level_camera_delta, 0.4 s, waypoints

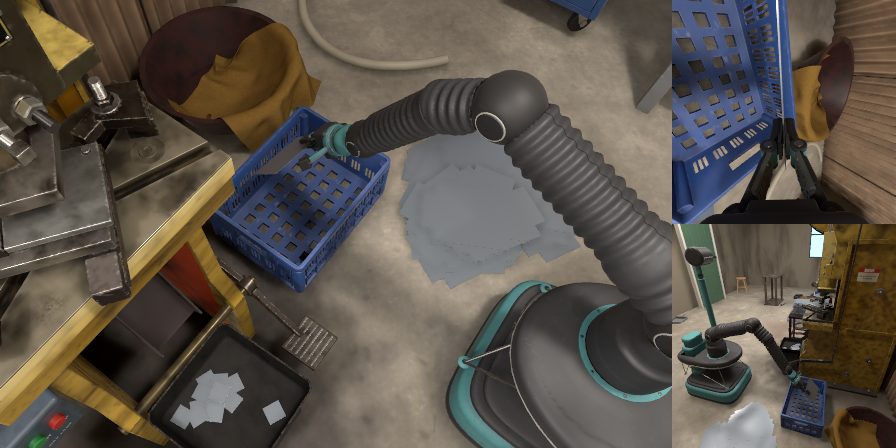R -23 1063 780, -52 71 48, -52 -70 48, 0. Camera 1332, 4 89 46, 100 -4 0

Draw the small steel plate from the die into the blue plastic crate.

R498499499500500501499
